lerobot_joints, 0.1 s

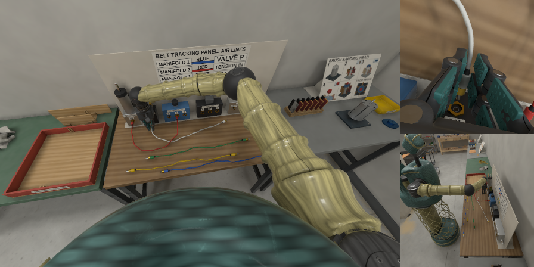R joints 87 -2 72 75 -88 -71 71, 730 269 65, 1 0 -100, -10 99 0, 14. Torso joints 773. Base. Head -3 53. Camera 124 -4 773, 60 -3 -80, -5 -100 0
{"j1.pos": 87.5, "j2.pos": -2.2, "j3.pos": 71.6, "j4.pos": 74.5, "j5.pos": -87.8, "j6.pos": -71.4, "j7.pos": 70.8, "grip.pos": 12, "t1.pos": 772.6, "forward.pos": 0.0, "left.pos": 0.0, "turn_left.pos": 0.0, "pan.pos": -2.8, "tilt.pos": 53.0}

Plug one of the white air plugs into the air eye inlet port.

{"j1.pos": 87.5, "j2.pos": -2.3, "j3.pos": 71.6, "j4.pos": 74.1, "j5.pos": -87.6, "j6.pos": -71.4, "j7.pos": 70.4, "grip.pos": 0, "t1.pos": 772.6, "forward.pos": 0.0, "left.pos": 0.0, "turn_left.pos": 0.0, "pan.pos": -2.8, "tilt.pos": 52.9}
